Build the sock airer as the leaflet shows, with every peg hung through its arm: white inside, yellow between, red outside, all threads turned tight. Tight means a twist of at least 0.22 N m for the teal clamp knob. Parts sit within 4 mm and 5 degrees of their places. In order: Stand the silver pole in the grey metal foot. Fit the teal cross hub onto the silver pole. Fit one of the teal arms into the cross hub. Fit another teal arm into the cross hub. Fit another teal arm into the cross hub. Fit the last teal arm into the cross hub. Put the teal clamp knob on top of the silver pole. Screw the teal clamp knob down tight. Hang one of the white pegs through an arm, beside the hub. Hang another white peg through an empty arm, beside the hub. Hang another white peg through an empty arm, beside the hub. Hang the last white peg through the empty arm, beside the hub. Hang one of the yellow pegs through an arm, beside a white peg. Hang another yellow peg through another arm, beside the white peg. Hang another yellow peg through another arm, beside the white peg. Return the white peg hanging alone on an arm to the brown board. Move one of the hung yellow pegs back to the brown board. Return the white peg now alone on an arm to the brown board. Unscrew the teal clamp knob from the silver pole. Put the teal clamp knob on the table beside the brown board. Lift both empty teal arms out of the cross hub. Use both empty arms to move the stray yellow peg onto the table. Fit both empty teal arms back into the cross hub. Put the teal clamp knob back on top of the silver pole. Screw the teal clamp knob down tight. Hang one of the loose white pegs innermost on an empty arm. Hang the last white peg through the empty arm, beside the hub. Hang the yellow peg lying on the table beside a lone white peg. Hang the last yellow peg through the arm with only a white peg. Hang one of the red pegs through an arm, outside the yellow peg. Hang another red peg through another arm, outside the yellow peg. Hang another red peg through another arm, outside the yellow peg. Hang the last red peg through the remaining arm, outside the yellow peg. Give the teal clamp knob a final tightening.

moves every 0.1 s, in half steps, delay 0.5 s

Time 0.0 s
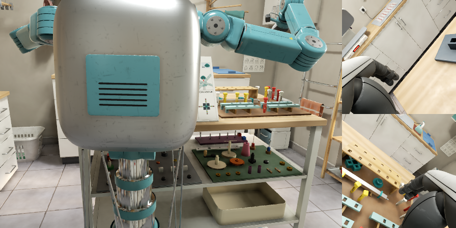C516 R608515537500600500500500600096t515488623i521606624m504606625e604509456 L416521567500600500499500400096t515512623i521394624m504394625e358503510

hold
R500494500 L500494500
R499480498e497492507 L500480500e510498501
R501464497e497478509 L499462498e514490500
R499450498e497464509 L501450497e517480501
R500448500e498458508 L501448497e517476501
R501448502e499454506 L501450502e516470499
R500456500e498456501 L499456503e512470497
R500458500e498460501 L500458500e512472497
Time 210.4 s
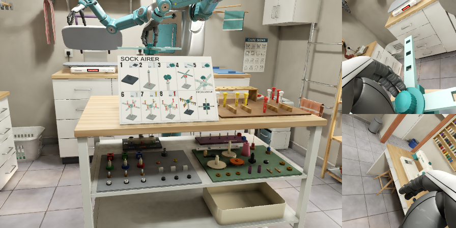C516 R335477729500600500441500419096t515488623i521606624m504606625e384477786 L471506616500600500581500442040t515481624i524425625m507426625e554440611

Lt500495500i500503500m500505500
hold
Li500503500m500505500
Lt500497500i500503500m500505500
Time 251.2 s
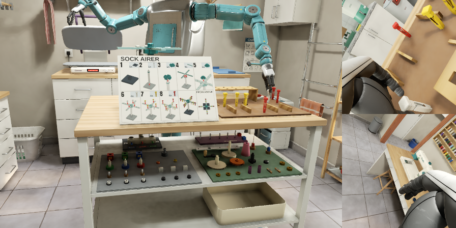C516 R335477729500600500441500419096t515488623i521606624m504606625e384477786 L634563598521598499504500600017t515476625i516430626m506457574e621461669

Lt500497500i501505500
Lt501495499i501505499
Lt501491497i501508497m500500498
L500502500t501488496i501511496m500500497
hold
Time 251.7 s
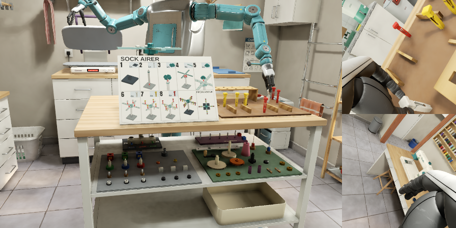C516 R335477729500600500441500419096t515488623i521606624m504606625e384477786 L635563598521598499504500600008t515470625i515437626m506457574e621461669

L500500500t501488497i502511497m500500497
Lm500500497
Lm500500497
hold
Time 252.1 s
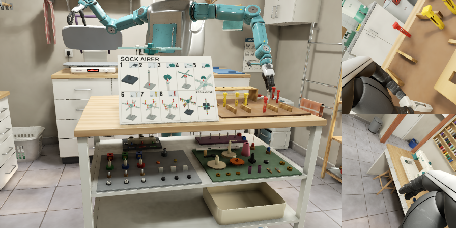C516 R335477729500600500441500419096t515488623i521606624m504606625e384477786 L635563598521598499504500600006t515469625i516439626m506457573e621461669

L500498500t501489497m500500497
L500484500
L497466499
L487444499500502500500m500500497
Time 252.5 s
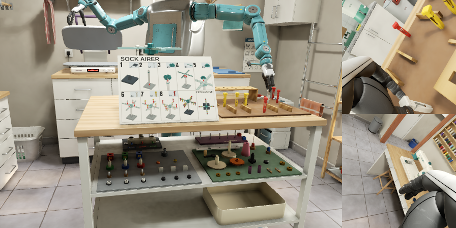C516 R335477729500600500441500419096t515488623i521606624m504606625e384477786 L635563598521598499504500600006t515469624i516439626m506457570e621461669

L469428494500504500500
L437426489500510500500
L410432484500514500500m500499498
L397434482500516500500
L397436482500516500500
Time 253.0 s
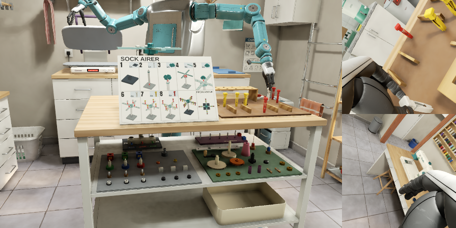C516 R335477729500600500441500419096t515488623i521606624m504606625e384477786 L634559598521598499504500600006t515469624i516439626m506456566e622458669

L397436482500516500500
L397436482498514501500
L397436482498514501500
L397434482500516500500
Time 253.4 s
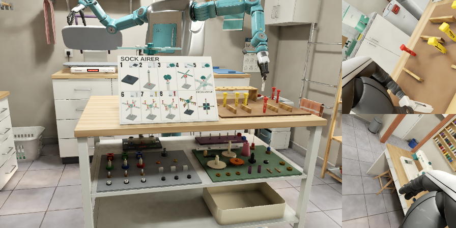C516 R335477729500600500441500419096t515488623i521606624m504606625e384477786 L623544596521598498510500599006t515469624i516439626m506456564e621444670

L397434482501516502500
L397436482501516502500
L397436482500516500500
L398434481498516501500e490502471
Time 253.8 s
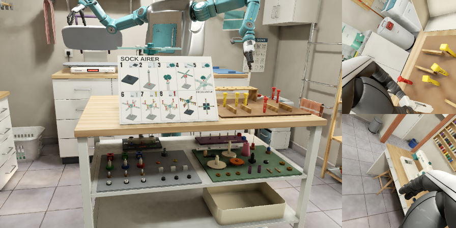C516 R335477729500600500441500419096t515488623i521606624m504606625e384477786 L601531592521598495521500598006t515469624i516439626m506455563e618435667

L398434481498516501500e491514465
L397434482498516501500
L397436482500516500500
L397436482501516502500
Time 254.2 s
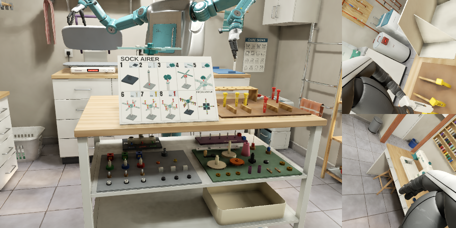C516 R335477729500600500441500419096t515488623i521606624m504606625e384477786 L579517588520598493532500595006t515469624i516439626m506455563e614429662

L397444487501516502500
L399450493498518501500
L400460502498520501500e445650407
L396466507498524501500e412648408
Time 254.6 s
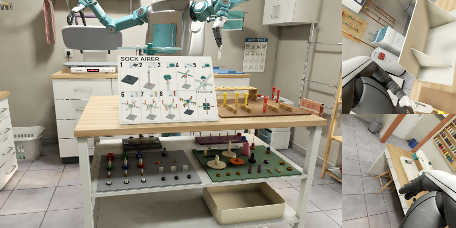C516 R335477729500600500441500419096t515488623i521606624m504606625e384477786 L557503585519598490542501591006t515469624i516439626m506455563e612431654

L386474516498530501500
L381484527499532498500
L381494539499534498500
L385504544498536501500
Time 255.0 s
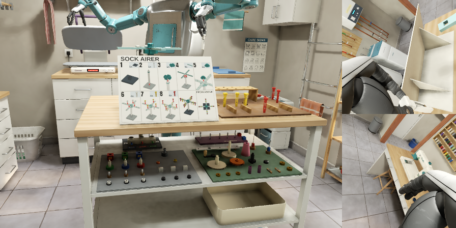C516 R335477729500600500441500419096t515488623i521606624m504606625e384477786 L535491582517598488553501585006t515469624i516439626m506455563e607447639

L395510544498536501500t502489497
L405512542498534501500
L419512537499528503500
L435510529501522502500
